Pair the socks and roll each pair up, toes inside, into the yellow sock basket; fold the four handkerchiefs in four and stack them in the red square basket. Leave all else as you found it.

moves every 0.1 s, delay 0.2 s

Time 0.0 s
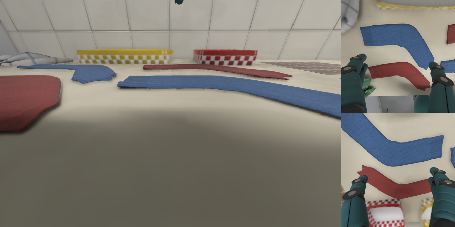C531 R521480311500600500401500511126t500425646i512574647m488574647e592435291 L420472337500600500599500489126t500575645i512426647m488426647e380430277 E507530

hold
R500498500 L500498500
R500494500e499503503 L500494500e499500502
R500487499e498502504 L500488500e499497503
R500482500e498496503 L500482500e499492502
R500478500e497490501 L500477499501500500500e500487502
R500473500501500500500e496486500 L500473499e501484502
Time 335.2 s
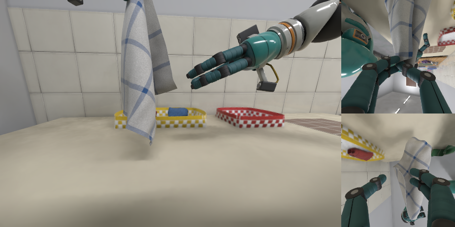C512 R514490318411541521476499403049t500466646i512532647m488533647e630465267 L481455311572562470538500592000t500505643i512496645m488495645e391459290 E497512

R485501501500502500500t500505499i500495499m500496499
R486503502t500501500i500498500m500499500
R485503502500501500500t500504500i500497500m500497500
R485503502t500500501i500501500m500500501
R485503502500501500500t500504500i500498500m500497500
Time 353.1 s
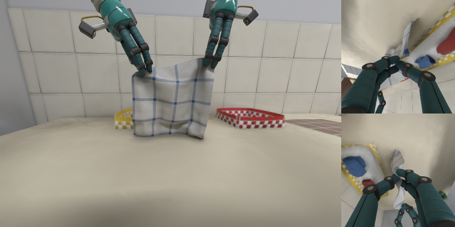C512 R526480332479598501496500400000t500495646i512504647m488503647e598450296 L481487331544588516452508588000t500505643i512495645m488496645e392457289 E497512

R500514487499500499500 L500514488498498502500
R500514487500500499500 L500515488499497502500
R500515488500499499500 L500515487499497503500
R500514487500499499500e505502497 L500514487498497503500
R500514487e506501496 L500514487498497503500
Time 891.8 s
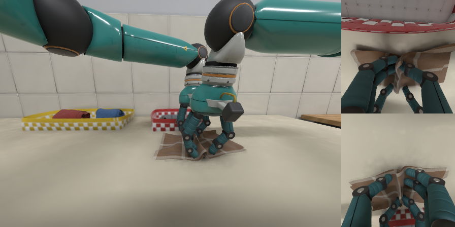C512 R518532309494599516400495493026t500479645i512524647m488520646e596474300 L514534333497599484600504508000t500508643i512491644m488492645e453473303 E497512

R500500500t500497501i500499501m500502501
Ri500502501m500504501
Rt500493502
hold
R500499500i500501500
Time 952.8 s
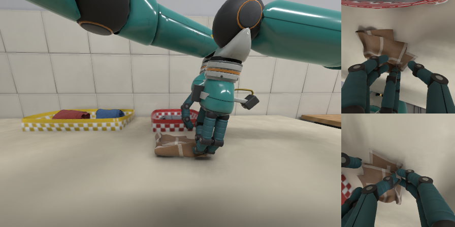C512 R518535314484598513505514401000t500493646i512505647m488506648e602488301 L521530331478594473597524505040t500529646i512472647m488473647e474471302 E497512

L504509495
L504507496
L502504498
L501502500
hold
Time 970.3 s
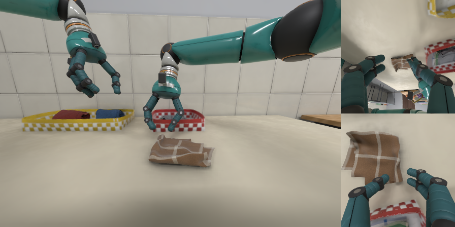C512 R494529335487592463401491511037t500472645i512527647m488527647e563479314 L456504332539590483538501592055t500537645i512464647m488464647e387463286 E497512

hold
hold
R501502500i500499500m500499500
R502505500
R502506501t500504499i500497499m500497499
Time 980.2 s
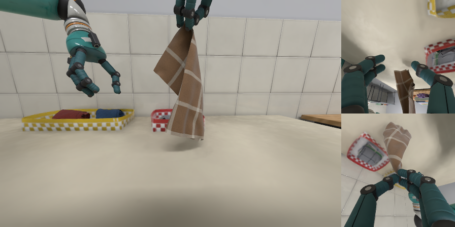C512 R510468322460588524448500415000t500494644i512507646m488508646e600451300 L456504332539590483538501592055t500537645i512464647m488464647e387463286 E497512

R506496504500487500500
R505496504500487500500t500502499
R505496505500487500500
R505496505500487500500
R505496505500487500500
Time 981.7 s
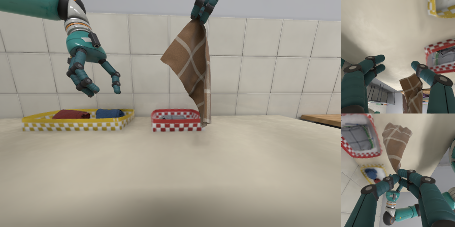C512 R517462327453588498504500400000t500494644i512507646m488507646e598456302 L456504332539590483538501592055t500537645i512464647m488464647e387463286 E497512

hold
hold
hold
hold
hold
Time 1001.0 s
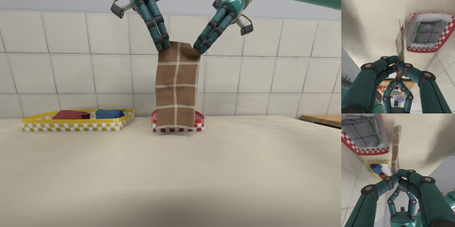C512 R522473343436577497505500400000t500494644i512507646m488507646e605469300 L495475341542591502495500600000t500505643i512493645m488492645e413440296 E497512

R500503512501500500500 L499502512501500500500
R500502512 L499501513
R500501513501501500500 L500502513501500500500
R499502513 L500501513
R499502513501500500500 L500501513501500500500
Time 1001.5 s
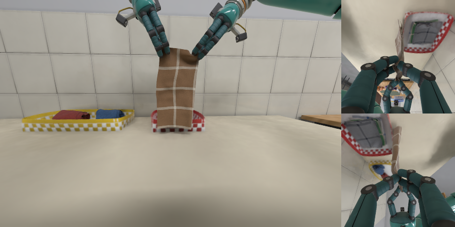C512 R522475349436576497505501400000t500494644i512507646m488507646e602469302 L495477348542591503495499600000t500505643i512493645m488492645e416442298 E497512

R499501513 L500501513
R500501513 L499501513501500500500
R500501513501500500500 L499501513
R499501513 L499501513501500500500
R499501513501501500500 L499501514
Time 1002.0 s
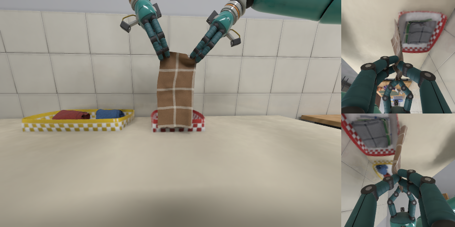C512 R522476356436576498505502400000t500494644i512507646m488507646e598469304 L494477355542591504495498600000t500505643i512493645m488492645e421443300 E497512

R499501513 L500501513501500500500
R500501512502500499500 L500501512
R500501512 L499500512502499500500
R499501511501500500500 L499500512
R499500511501500500500 L499500511502500500500
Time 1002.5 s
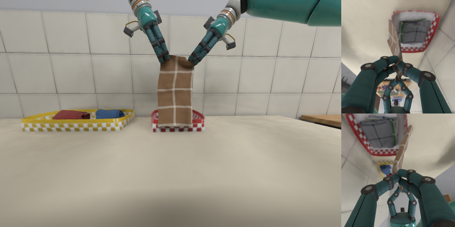C512 R521476363436577500505504400000t500494644i512507646m488507646e593468307 L494478362542591505495497600000t500505643i512493645m488492645e426444302 E497512

R500500511502500500500 L500500510
R500501510502500500500 L500500511502500500500
R500501510 L500500511
R499500511502500500500 L500500511502500500500
R499500511 L499500510
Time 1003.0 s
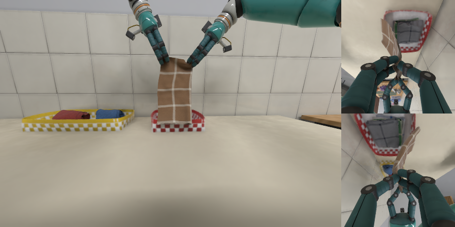C512 R521477369436577502505506400000t500494644i512507646m488507646e588467309 L494478368542590508495494600000t500505643i512493645m488492645e430445303 E497512

R500501510502500500500 L499501510502500500500
R500501510 L500501511
R499501510502501500500 L500501511502500500500
R499501510 L500501510
R500502509502500500500 L499502509502500501500
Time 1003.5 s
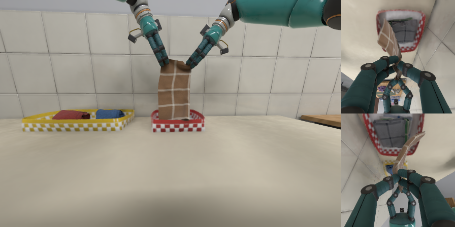C512 R521477375436576504505509401000t500494644i512507646m488507646e584465310 L494479374542590510496491600000t500505643i512493645m488492645e435446304 E497512

R500503508 L500502508502500501500
R500504508502500500500 L500503508502499500500
R500504508 L500503508502499500500
R500504508502500500500 L499504508502500500500
R499503507 L499503508
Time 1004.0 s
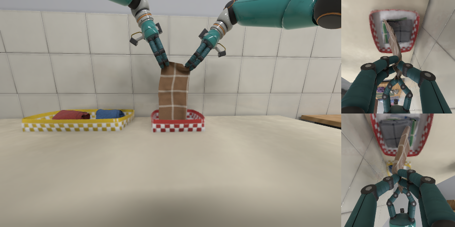C512 R521478380435576506505512401000t500494644i512507646m488507646e580464311 L493480378541590513495488599000t500505643i512493645m488492645e440446305 E497512

L500503505501500500500
R500500502
hold
R500500500
hold
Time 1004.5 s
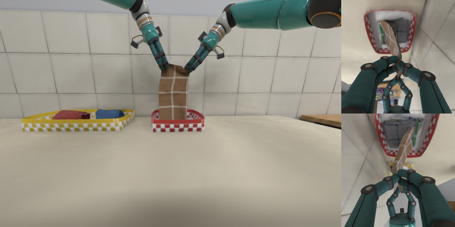C512 R520479382435576507505514401000t500494644i512507646m488507646e577464312 L493481381541590515495486599000t500505643i512493645m488492645e443448305 E497512

hold
R501500501501500500500 L500499500
R502501502 L501498501501500500500
R502501502502500500500 L503498502502500500500
R502501502 L503499502502500500500
R502502502502500500500 L502500503502500500500
R502503503502500500500 L501501504502500500500
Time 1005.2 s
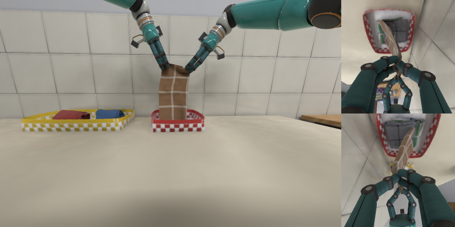C512 R521480383435576509505515401000t500494644i512507646m488507646e578464312 L494481381541590516495484599000t500505643i512493645m488492645e443447305 E497512

R502505504503500500500 L501504504503500500500
R501506505503500500500 L500506505503500500500
R500508506504500500500 L499507506503500500500
R499508506504500500500 L500507506504500500500
R500509507504500499500 L500508506505500500500
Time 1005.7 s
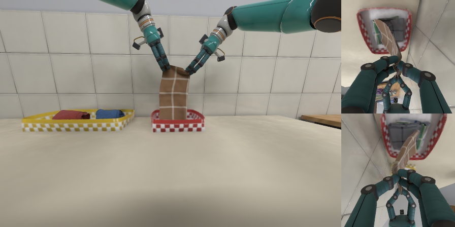C512 R522482385435575512505520402000t500494644i512507646m488507646e579466311 L494482383541589520495480598000t500505643i512493645m488492645e442448305 E497512

R500509507504500499500e503502499 L500509507504500500500
R500510507504501500500 L499510507504500500500
R500509507504501500500 L500510507504500500500
R500509507504500500500 L499508507504500500500
R499510506504500499500 L499509507504500501500t500492497
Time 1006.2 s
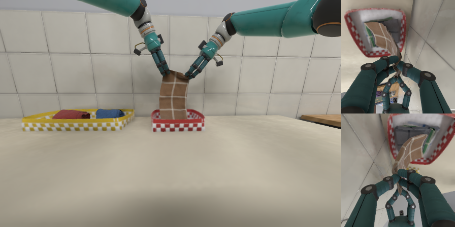C512 R522486389436575518505527404000t500494644i512507646m488507646e581468311 L494486387541587527496473596000t500505643i512493645m488492645e439451306 E497512

R499510507504500499500 L499510507504500500500
R500510507504500500500 L500511507504500500500
R500511507504500500500 L499511507503500500500i500507497m500508497
R499511506504500499500 L499510507503500500500t500492496
R499510506504501499500 L499510507504500500500i500508497
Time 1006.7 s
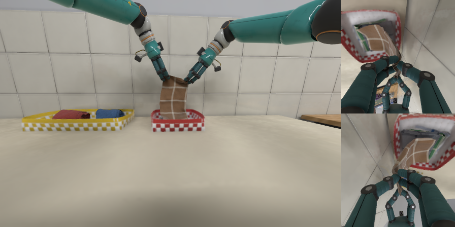C512 R521491393436574523505534406000t500494644i512507646m488507646e581471311 L494491391541585533496466594000t500504643i512493646m488492645e437453306 E497512

R499511507503501500500 L499510506504500500500
R500510507503500500500 L499510506504500500500
R499510507504500500500 L499510507504500500500
R500510507504501499500 L499511507504500500500m500509497
R500511506504500499500 L500510507504500500500
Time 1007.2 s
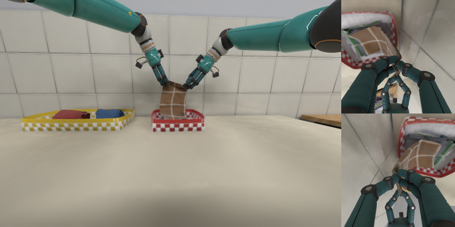C512 R521497396437572528505540408000t500494644i512507646m488507646e581475311 L494497395540583538496460591000t500504643i512493646m488492646e435457307 E497512

R500511506504500500500 L500510507504500500500
R499510506504500500500 L500510506503500500500t500491496m500509496
R499506504 L499507504
L499502502501500500500
L500499500
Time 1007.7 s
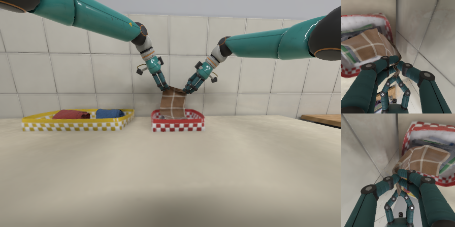C512 R521502400438571534504546412000t500494644i512507646m488507646e581479311 L493503398540580544496454589000t500504644i512493646m488492646e435460307 E497512

hold
hold
L500500500
R500503497499500500500 L500503497499499500500
R500506494 L499506494499499501500e493497498
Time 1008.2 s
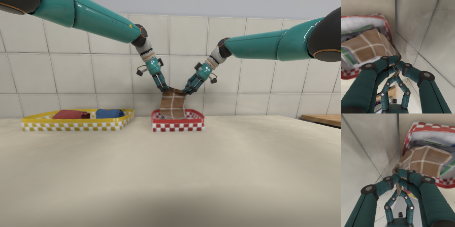C512 R520503400438570534505547412000t500494644i512507646m488507646e581479311 L493503399540580545496453588000t500504644i512493646m488492646e434460307 E497512

R499507493499500500500 L499508493499499501500e492497498
R499506494499500500500 L499507492e492497500
R500507493 L499508492498499500500
R499508493499499500500 L499507492
R499507493498499500500 L499507493499499501500
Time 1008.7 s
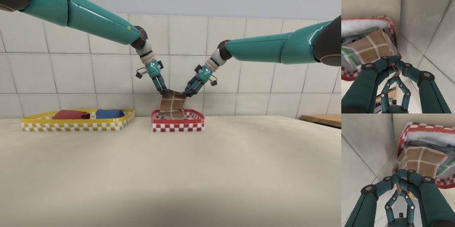C512 R520506397438571533504545411000t500494644i512507646m488507646e583481310 L493507396539581544495454589000t500504644i512493646m488492646e431460307 E497512

R499508493498499500500 L498508493499499501500
R499508493499499500500 L499508492499499501500
R499509493499499500500 L499509492498499501500
R499509493499499500500 L498509492498499501500
R498509493499498500500 L498509491499498501500
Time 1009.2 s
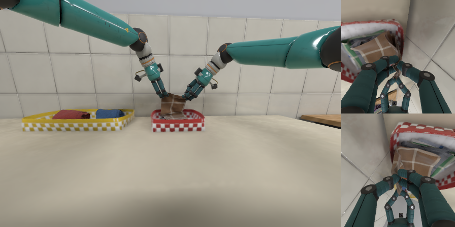C512 R519510393437572530506543410000t500494644i512507646m488507646e586484309 L492511391537583543494456590000t500504644i512493646m488492646e428459306 E497512

R498509493499498500500 L498509492499498501500
R498510493498499500500 L499509492498498501500
R499510494498499500500e504502498 L498509492
R499510494 L498508492499498501500
R498508494499498500500 L498508492499498501500
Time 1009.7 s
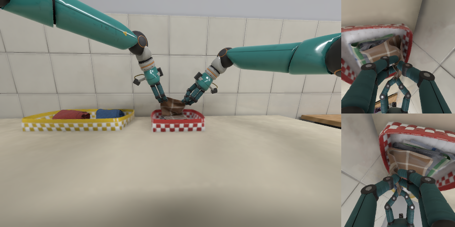C512 R519515390437573527508541409000t500494644i512507646m488507646e588487308 L491516387534584542492459591000t500504644i512493646m488492646e425459306 E497512

R499509493 L499508493499498501500
R499509494499499499500 L499508493498498501500
R499509494499499499500 L499508493
R498508494499498500500 L499507493499499501500
R499508494498499500500 L498508493498498501500
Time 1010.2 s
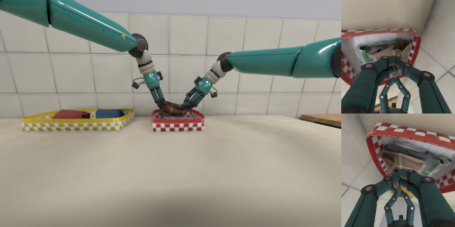C512 R518520386437573524511540409000t500494644i512507646m488507646e590489307 L491520383531586541489460591000t500504644i512493646m488492646e423459305 E497512

R499508495498499500500 L499507493498498501500
R499508495 L499507494
L499504496
R500501499
hold
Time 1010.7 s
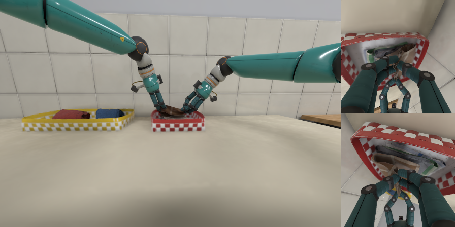C512 R517524383436574521513537408000t500494644i512507646m488507646e590491306 L490524379529587540488462592000t500504644i512493646m488492646e421459305 E497512

hold
R501501499499500499500 L501501499499499501500
R501502497498500499500 L501502497498499501500
R500503496498500499500 L501501496497499501500
R500503496498500498500 L500501497497500501500
R501502497498500498500 L500501497497500501500
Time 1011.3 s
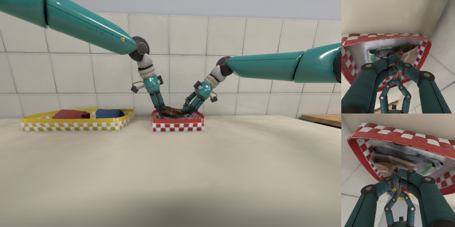C512 R517525382437575520513536407000t500494644i512507646m488507646e590491306 L490524378528588538487464592000t500504644i512493646m488492646e422459305 E497512

R501502497498501499500 L500502496
R501503497498501499500 L501502497498499500500
R501503497498500498500 L500501497498499501500
L500501498498500501500
hold
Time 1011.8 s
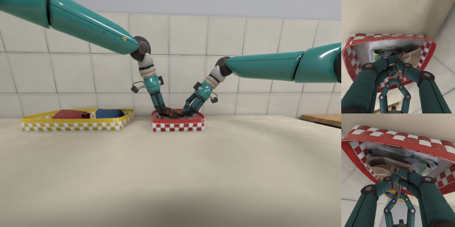C512 R518526381439577518513532406000t500494644i512507646m488507646e591491306 L491525377527590534487468594000t500504644i512493646m488492646e423459305 E497512

hold
R500500500
hold
Rt500499500i500501500m500501500 Lt500496498i500504498m500505498
Rt500492501i500506501m500506501 Lt500506500i500496499m500497499
Rt500488501i500509501m500509501 Lt500513501i500491500m500492500
Ri500509501 Lt500514502i500490501m500491500
Rm500505500
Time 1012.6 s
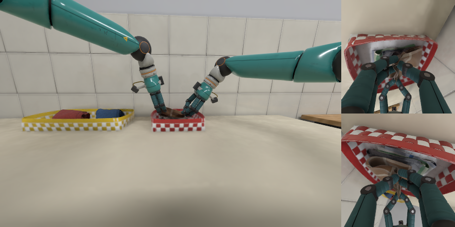C512 R518527380440578517514531406000t500492644i512509646m488509646e590491306 L490525376526591533487469594000t500505644i512492646m488492646e423459305 E497512

Lt500504501i500497501
Ri500501500
hold
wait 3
R500500499499500500500
R500500498498501499500 L500500498498500500500
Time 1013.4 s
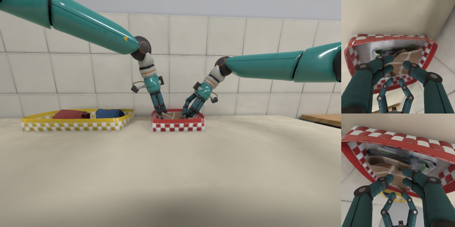C512 R518527380440578517514531406018t500482645i512517647m488517647e590491306 L490525376526591533487469594019t500519646i512483647m488483646e423459305 E497512

R500500496497501498500 L501500496496500500500
R501500495496501497500 L501500495495500500500
R501500495495501496500 L501500494495500500500
R500500495495500496500 L501500495496500500500
R500500495496500497500 L501501495495500500500
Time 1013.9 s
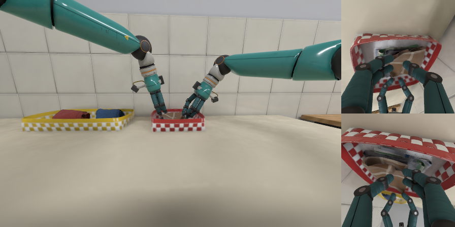C512 R518527379443581514513526404018t500482645i512517647m488517647e590490307 L491525374526592528487474596019t500519646i512483647m488483646e424459306 E497512

R500500495496501497500 L500501495495500500500
R501500494496501497500 L500500495495500500500
R500500494496500497500 L501500495496499500500
R500500495496500496500 L501500495495499500500
R500500495495500496500 L501500495495500500500
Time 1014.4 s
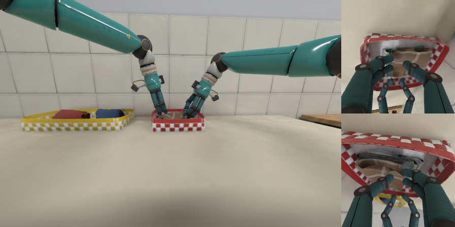C512 R518527375448585508513517402018t500482645i512517647m488517647e588488308 L491525372526594520487483598019t500519646i512483647m488483646e425460306 E497512

R501499495495500497500 L501500495495500501500
R501496496497500497500 L500496496496500500500
R501491497498501497500 L500491496
R501488497498501497500 L498489497498500500500
R502488497498500497500t500498500i500501500m500502500 L499489496497500500500t500501500i500498500m500499500
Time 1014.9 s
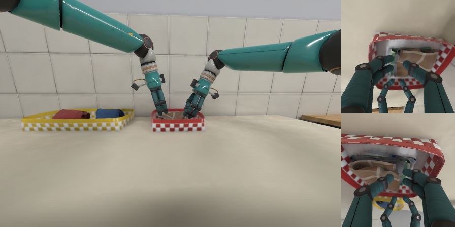C512 R519526373453588502514510401018t500482645i512517647m488517647e585486309 L491524369526596513486491599019t500519646i512483647m488483646e427460306 E497512

R502487496498500497500 L500489496497501500500
R502487495498501497500t500497500i500503500m500503500 L499489496498501501500t500502500i500497500m500498500
R502487495498502496500i500502500e500487501 L499488496498501501500t500502500m500498500
R502487495498502496500t500497500i500503500m500503500 L499488495497501501500t500503500i500497500m500497500
R502486495498501496500 L499488495497501501500i500498500
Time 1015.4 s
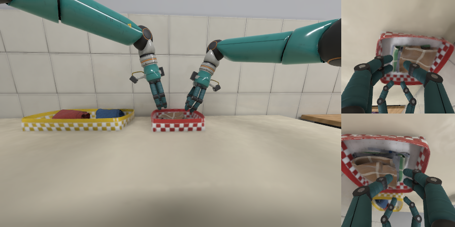C512 R520519370458591499513505401022t500480645i512519647m488519647e585481310 L491518367525596509487495599022t500520646i512481647m488481646e427458306 E497512

R502487494498501496500t500497500i500503500m500503500 L499489495498501501500t500503500i500497500m500497500
R502487494498501496500 L499488496498501501500
R502488495498501497500 L499489496498501501500
R501492497 L499493497
R501497499499500499500 L500497499499501500500
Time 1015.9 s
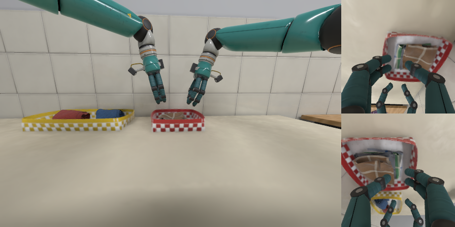C512 R521512367465594497511501401029t500476645i512522647m488522647e584476310 L490512364524597504489499599029t500524646i512477647m488478646e428455305 E497512

L500500500
hold
hold
hold
R497502511505500499500t500501500i500498500m500499500 L501503506501500502500t500499500i500501500
R494504521509501497500t500505499i500496499m500496499 L502506511501500503500
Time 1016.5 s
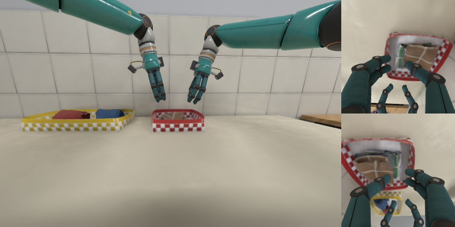C512 R521511367466594496510500401030t500476645i512523647m488523647e584474310 L490511363524597502490500600030t500524646i512477647m488478646e428454305 E497512

R493504526511501496500t500501500i500499500m500499500 L503507513501500503500t500496499i500504499m500502500
R494504526511501496500t500503499i500497499m500497499 L502507513501500503500t500498500i500503500m500503500
R494504526512501496500t500502500i500497500m500498500 L502507513501500504500t500496499i500503499
R494504525512502497500t500504500i500495500m500496500 L502507513501500504500t500499500i500501500
R494505524512502497500t500503501 L502508512501501504500t500497499i500503499m500502499
